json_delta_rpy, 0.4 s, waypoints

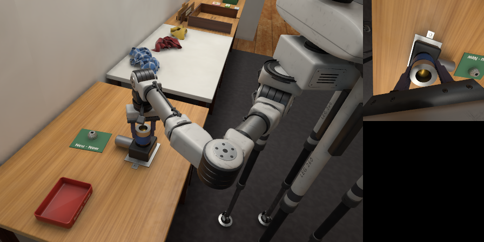R 658 -56 103, 0 -1 -100, 99 15 0, 57. Base. Camera 661 617 718, -16 -76 -63, -99 12 10

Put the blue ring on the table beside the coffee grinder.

{"arm": {"position": {"x": 1.7, "y": -5.1, "z": 47.1}, "rotation": {"roll": 0.5, "pitch": -0.4, "yaw": -9.9}, "grip": 0.44}}
